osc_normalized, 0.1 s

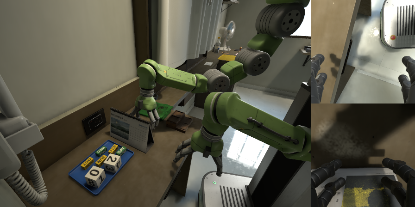R 578 22 53, 7 20 -98, -94 33 0, 68, tips 18 -43 147, 18 41 147, -18 40 147, -18 -41 147. L 341 178 54, 11 -13 -99, -99 8 -12, 126, tips 18 74 147, 18 -74 147, -18 -74 147, -18 74 147. Camera 413 555 505, 17 -84 -51, -98 -20 0

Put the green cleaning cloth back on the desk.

[0.005, -0.066, 0.059, -0.079, -0.027, 0.104, -0.14, 0.000, 0.018, 0.000, 0.000, 0.000, 0.000, 0.000, 0.000, 0.000, 0.000, 0.000, 0.000, 0.000, 0.000, 0.000, 0.000, 0.000, 0.000, -1.00, 0.000, 0.000, 0.000, 0.000, 0.000, 0.000, 0.000, 0.000, 0.000, 0.000, 0.000, 0.000]
